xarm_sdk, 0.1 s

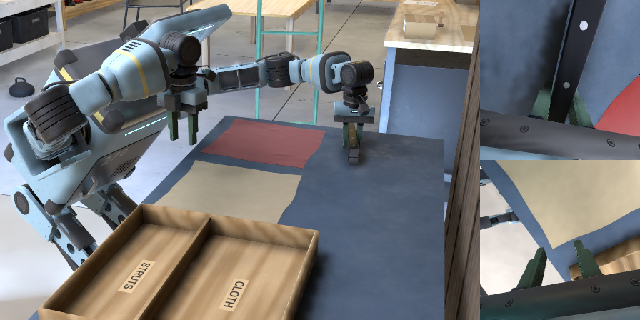R 447 -142 961, 0 0 -100, 100 0 0, 44. L 654 372 820, 1 0 -100, -89 -46 -1, 25. Base. Camera 1297 -1199 1497, -50 77 -40, 83 55 1
right.set_servo_cartesian([447.0, -142.5, 961.2, 179.7, 0.0, 90.2])
right.set_gripper_position(340)
left.set_servo_cartesian([654.3, 371.5, 819.8, -179.6, -0.2, -62.7])
left.set_gripper_position(190)
base.move(0.0, 0.0, 0.0)

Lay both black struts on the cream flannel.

right.set_servo_cartesian([446.8, -142.4, 961.3, 179.7, 0.0, 90.2])
left.set_servo_cartesian([654.3, 371.5, 827.3, -179.6, -0.2, -62.7])
left.set_gripper_position(114)
